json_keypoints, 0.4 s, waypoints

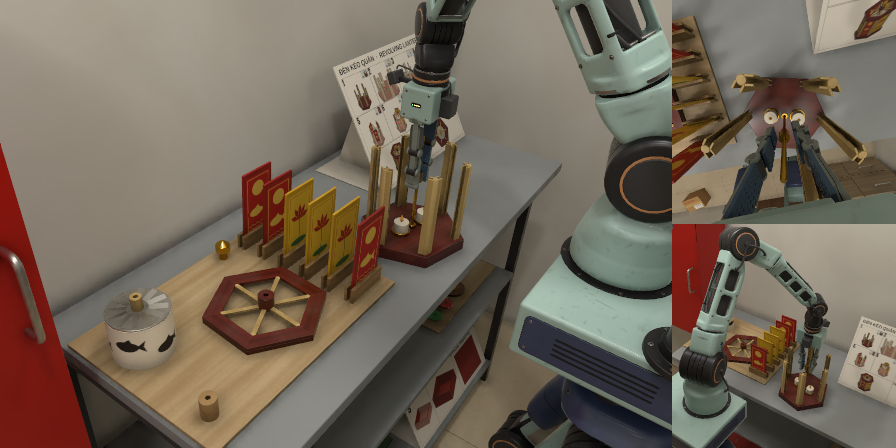R 426 -149 967, 1 1 -100, 9 -100 -1, 28. Base. Camera -48 745 1501, 50 -67 -55, -79 -61 4
{"arm": {"points": [425.3, -150.0, 1086.5, 424.1, -125.4, 966.7, 428.2, -173.0, 966.4]}, "base": [0.0, 0.0, 0.000]}

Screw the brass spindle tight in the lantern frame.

{"arm": {"points": [423.8, -148.6, 1086.6, 405.1, -134.1, 966.6, 444.4, -161.2, 966.7]}, "base": [-0.2, -0.1, 0.000]}
